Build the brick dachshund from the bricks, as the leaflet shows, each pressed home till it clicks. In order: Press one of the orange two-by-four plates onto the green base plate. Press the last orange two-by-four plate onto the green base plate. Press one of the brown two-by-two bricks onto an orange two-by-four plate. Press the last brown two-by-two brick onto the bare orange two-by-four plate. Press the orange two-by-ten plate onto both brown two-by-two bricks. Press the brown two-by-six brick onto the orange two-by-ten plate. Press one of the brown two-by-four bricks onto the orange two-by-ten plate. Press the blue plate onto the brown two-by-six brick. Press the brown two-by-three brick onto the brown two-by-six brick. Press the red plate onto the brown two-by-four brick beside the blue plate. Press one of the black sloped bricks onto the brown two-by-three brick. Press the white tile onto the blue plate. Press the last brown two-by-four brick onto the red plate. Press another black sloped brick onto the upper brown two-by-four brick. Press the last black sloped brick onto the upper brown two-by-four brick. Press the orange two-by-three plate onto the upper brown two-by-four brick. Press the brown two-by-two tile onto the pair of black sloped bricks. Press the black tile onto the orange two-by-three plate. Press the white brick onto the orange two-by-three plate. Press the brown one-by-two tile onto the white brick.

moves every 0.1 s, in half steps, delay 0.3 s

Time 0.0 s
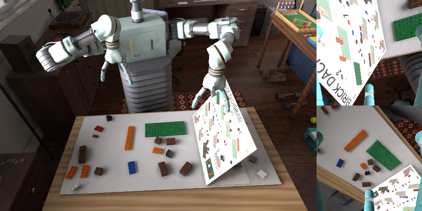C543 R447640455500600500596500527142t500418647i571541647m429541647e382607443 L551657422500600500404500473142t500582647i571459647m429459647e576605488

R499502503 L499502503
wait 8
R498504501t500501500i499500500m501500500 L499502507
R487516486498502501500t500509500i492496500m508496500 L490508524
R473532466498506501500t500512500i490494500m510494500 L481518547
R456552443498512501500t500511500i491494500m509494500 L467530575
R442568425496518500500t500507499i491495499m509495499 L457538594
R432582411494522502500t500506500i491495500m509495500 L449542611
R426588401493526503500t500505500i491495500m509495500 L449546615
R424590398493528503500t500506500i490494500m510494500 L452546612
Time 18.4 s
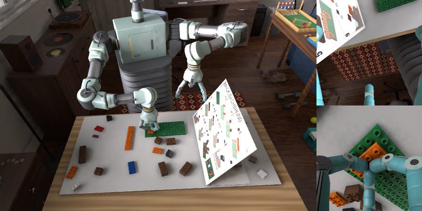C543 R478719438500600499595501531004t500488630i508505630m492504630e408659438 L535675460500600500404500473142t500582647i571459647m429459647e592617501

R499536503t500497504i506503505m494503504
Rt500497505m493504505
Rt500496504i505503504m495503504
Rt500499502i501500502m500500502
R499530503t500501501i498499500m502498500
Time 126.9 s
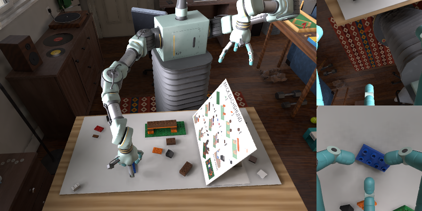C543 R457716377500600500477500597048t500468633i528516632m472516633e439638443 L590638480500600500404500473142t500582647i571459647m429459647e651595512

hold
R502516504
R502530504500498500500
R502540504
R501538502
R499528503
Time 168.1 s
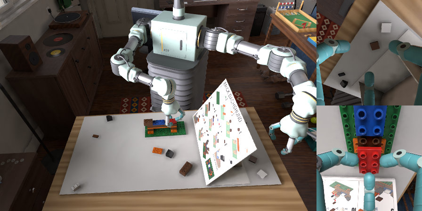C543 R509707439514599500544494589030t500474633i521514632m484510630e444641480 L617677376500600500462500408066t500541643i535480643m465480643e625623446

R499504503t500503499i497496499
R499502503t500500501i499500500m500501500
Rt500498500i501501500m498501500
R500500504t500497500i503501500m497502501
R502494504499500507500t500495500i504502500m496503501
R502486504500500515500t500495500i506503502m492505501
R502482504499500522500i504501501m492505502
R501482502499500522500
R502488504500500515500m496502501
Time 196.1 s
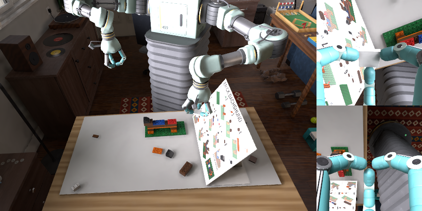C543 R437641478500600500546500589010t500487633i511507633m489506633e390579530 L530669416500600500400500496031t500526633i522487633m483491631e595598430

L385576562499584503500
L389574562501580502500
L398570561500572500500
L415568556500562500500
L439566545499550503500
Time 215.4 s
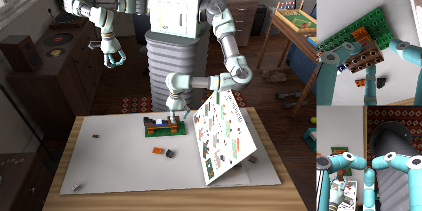C543 R437641478500600500546500589010t500487633i511507633m489506633e390579530 L513701439500600499600500505044t500543646i521491650m478491651e583639438

hold
hold
Li509495500m491495500
Li508495500
Li508495500
Li507495499m493495499
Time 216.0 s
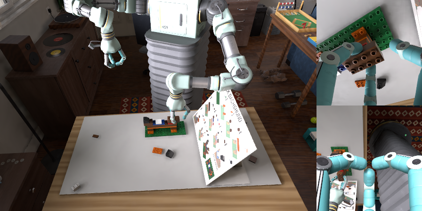C543 R437641478500600500546500589010t500487633i511507633m489506633e390579530 L513701439500600499600500505045t500543646i522491650m477490650e583639438

Li506495498m495495498
Li505495498m495494498
Li504496498m496496498
hold
Li502498499m499499499
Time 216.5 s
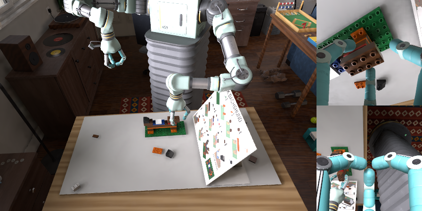C543 R437641478500600500546500589010t500487633i511507633m489506633e390579530 L513702439500600499600500505063t500543646i533483648m466482649e583640438

Lm500499499
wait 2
L501490502t500494494i495503490m505503490
L501478502t500489490i492504486m508504486
L501468502503500501500t500489488i493504488m507504488
L501468502t500491492i492505494m508505494
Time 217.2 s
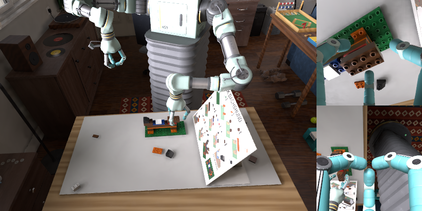C543 R437641478500600500546500589010t500487633i511507633m489506633e390579530 L513702439500600499600500505066t500543645i535480646m465480646e583640438

L501478502i491505498m509505498
Li489506500m511506500
Lt500497500i489506500m510506500
Lt500494500i495503500m504503500
Lt500491500i495503499m505503499
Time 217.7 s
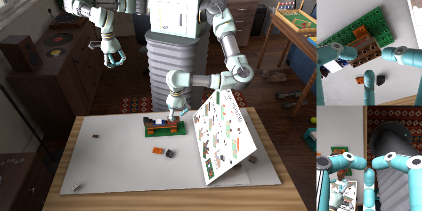C543 R437641478500600500546500589010t500487633i511507633m489506633e390579530 L513696439500600500600500505035t500528633i521488633m479488633e583637437

L501502502500504500500t500489500
L494506502500520500500t500500499i496502498m504502498
L487510501500538500500t500496497i490506494m510506494
L481512501500552500500t500498500i500500501m500500501
L479514502500558500500t500494498i496502497m504502497
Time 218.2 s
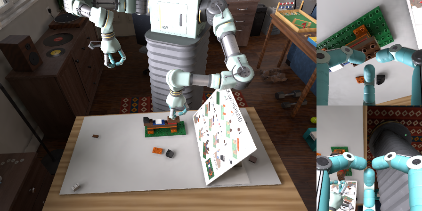C543 R437641478500600500546500589010t500487633i511507633m489506633e390579530 L513696439500600500600500502013t500517632i512493632m488493632e583637436

L479514502500560500500t500499502i504498503m496497503
L481514501500558500500t500499500i499501500m501500500
L487514501500542500500t500496498i495503497m505503497
L494514500t500499501i502498502m498499502
L499516503
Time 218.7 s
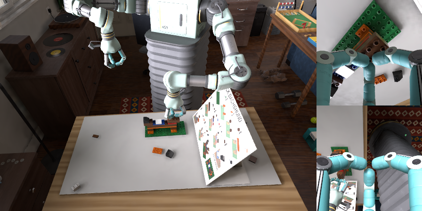C543 R437641478500600500546500589010t500487633i511507633m489506633e390579530 L508699440500600500593500463007t500514632i509495631m491495631e578635435

L502518504i504497502
L503520501m498499501
L503524501
L503530503i502499501m498499501
L503532503i503499503m498498502
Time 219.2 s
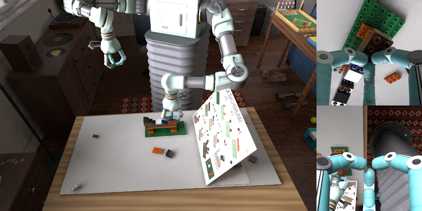C543 R437640478500600500546500589010t500487633i511507633m489506633e390579530 L507701439500600500589500454007t500512632i510494631m490494632e577635435

L503528503t500502503m497498503
Lt500503503i503499503m498498503
L505528502t500500501i499500501m501500501
L505524502t500498500i497502499m504502499
L505510502i495502499m504502499
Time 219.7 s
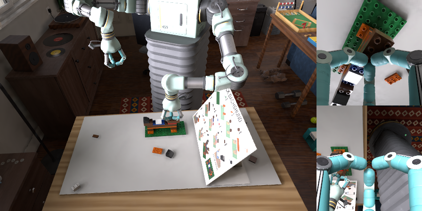C543 R437640479500600500546500589010t500487633i511507633m489506633e390579530 L507702439499600500589500454006t500512630i510494630m490495630e577636435

L505490502t500499501m503501499
L505474502i499501501m501501500
L503460501t500500501m501500500
L496452500t500504503i504497504m495497503
L490454496
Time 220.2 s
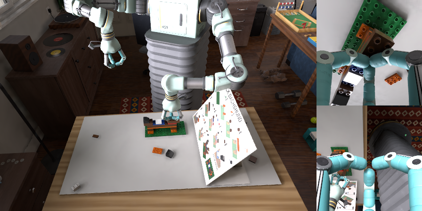C543 R437641478500600500546500589010t500487633i511507633m489506633e390579530 L507702439500600500589500454001t500509629i507496629m493496629e577635435

L490468496
L491484495i502499501
L497496499m500500501
hold
hold
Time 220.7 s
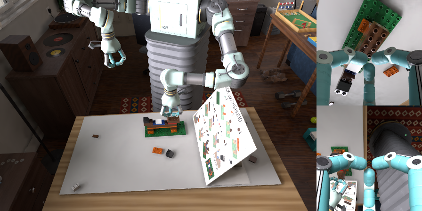C543 R437640478500600500546500589010t500487633i511507633m489506633e390579530 L506693438500600500589500454010t500513632i511493633m489494632e576631433

hold
hold
hold
L503504501
hold
hold
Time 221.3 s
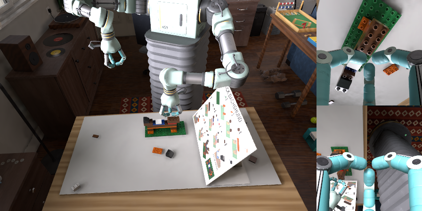C543 R437640478500600500546500589010t500487633i511507633m489506633e390579530 L506693438500600500589500454010t500513633i511493633m489494633e576631433

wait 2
L500496480t500508500i507496500m493496500
L501492456t500516501i514492500m485491500
L501502419t500519504i520488507m479488507
L500520393500502500500t500518510i520489513m480488513
L501538374t500515511
